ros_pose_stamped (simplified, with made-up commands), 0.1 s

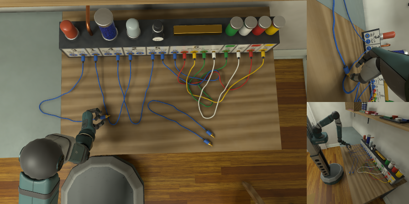R 488 -123 46, 23 -50 -84, 94 34 5, 14, tips 15 26 125, 15 67 125, 7 43 74. Base. Camera 385 -340 1276, 13 -1 -99, -3 -100 1
pose: {position: {x: 0.4878, y: -0.1235, z: 0.0462}, orientation: {x: 0.556, y: 0.781, z: -0.142, w: 0.248}}
gripper: {position: 0.0141}
thumb: {thumb_x: 0.0149, thumb_y: 0.0262, thumb_z: 0.1246}
index: {index_x: 0.0148, index_y: 0.0672, index_z: 0.1250}
middle: {middle_x: 0.0066, middle_y: 0.0434, middle_z: 0.0737}
base: {forward: 0.0000, left: 0.0000, turn_left: 0.000}

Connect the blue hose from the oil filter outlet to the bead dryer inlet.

pose: {position: {x: 0.4876, y: -0.1237, z: 0.0438}, orientation: {x: 0.557, y: 0.780, z: -0.141, w: 0.246}}
gripper: {position: 0.0142}
thumb: {thumb_x: 0.0150, thumb_y: 0.0257, thumb_z: 0.1248}
index: {index_x: 0.0146, index_y: 0.0670, index_z: 0.1250}
middle: {middle_x: 0.0065, middle_y: 0.0437, middle_z: 0.0736}
